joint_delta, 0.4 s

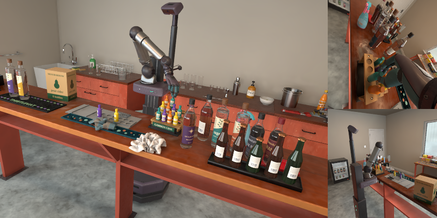R joints 13 30 71 110 -56 30 37, 395 355 211, 0 0 -100, 63 78 0, 9, tips 14 34 125, 24 58 126, 6 58 125, -10 43 57, -22 41 52. Torso joints 857. Base. Camera 1826 819 674, -88 -32 -35, -37 92 9

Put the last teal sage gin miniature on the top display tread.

R483502476507483484517491t501508498i498493498m501498499r500499501l500500501 B500500500
